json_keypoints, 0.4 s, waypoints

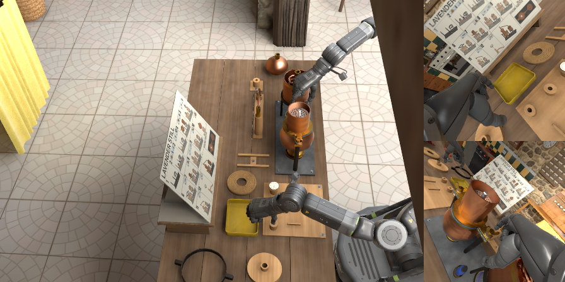R 428 -322 205, 17 6 -98, 92 34 18, 49, tips 15 3 124, 15 90 125, 6 43 74, -10 40 66, -21 39 59. L 660 150 126, 2 -1 -100, -91 42 -2, 49, tips 15 -3 125, 15 -90 125, 6 -44 74, -10 -41 66, -22 -39 59. Base. Camera 830 1100 1636, -1 -66 -75, -99 8 -5
{"right": {"points": [408.2, -329.2, 323.6, 396.6, -333.4, 199.4, 460.0, -310.2, 211.6], "thumb": [14.8, 3.1, 124.3], "index": [14.7, 90.1, 125.2], "middle": [6.3, 43.4, 74.2], "ring": [-9.6, 40.0, 66.2], "little": [-21.1, 39.2, 59.3]}, "left": {"points": [658.6, 151.8, 245.5, 629.3, 164.9, 124.9, 691.6, 136.0, 126.2], "thumb": [14.9, -3.4, 124.8], "index": [14.8, -90.4, 125.1], "middle": [6.1, -43.8, 74.1], "ring": [-9.9, -40.7, 66.3], "little": [-21.7, -39.5, 59.4]}, "base": [0.0, 0.0, 0.000]}

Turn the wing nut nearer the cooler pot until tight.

{"right": {"points": [384.0, -344.7, 323.2, 372.3, -348.9, 199.1, 435.6, -325.8, 211.2], "thumb": [14.9, 3.2, 124.3], "index": [14.8, 90.3, 125.2], "middle": [6.3, 43.5, 74.7], "ring": [-9.7, 39.4, 65.6], "little": [-20.9, 39.1, 59.1]}, "left": {"points": [658.7, 152.4, 245.3, 629.4, 165.2, 124.7, 691.6, 136.3, 126.0], "thumb": [15.0, -3.4, 124.8], "index": [14.4, -90.2, 125.0], "middle": [6.4, -43.9, 73.4], "ring": [-9.9, -40.7, 65.8], "little": [-21.6, -39.5, 59.5]}, "base": [0.1, 0.1, 0.000]}
